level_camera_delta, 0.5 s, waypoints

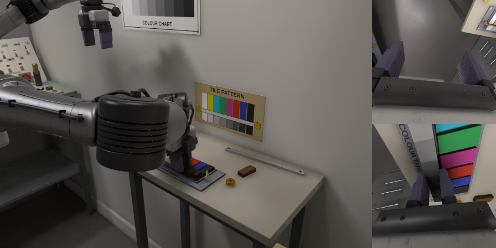R -23 426 719, 8 99 8, 68 -12 73, 21. L -298 133 1017, 0 100 0, 73 0 -68, 94. Base. Camera 464, -1 39 92, 100 3 0

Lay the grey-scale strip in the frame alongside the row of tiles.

R500508500501500500489 L500500500
